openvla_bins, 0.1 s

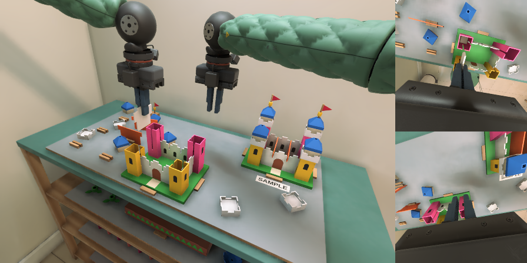R 48 -71 615, -5 86 50, 89 27 -36, 13. L -149 -59 558, -6 86 50, 89 27 -36, 2. Base. Camera 441, 5 -86 -51

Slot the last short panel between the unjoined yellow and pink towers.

128 128 128 128 128 128 31 128 129 129 128 128 127 0 128 128 128
